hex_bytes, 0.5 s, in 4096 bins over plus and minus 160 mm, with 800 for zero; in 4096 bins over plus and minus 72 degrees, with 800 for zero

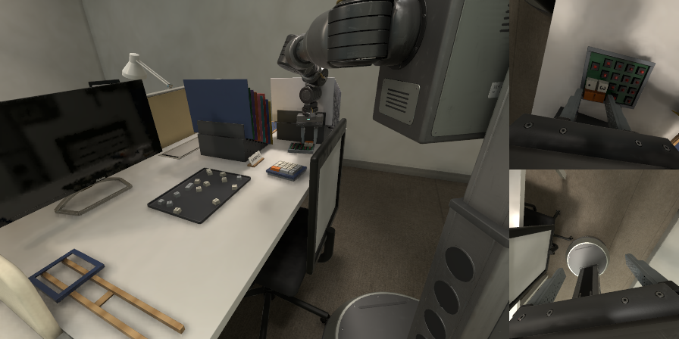R 589 151 833, 0 100 0, 100 0 7, 110. L 224 399 1098, 0 100 0, -95 0 30, 42. Camera 1184, -3 43 90, 100 6 0

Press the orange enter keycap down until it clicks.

8008008008008008000008017FB7688008008009EC
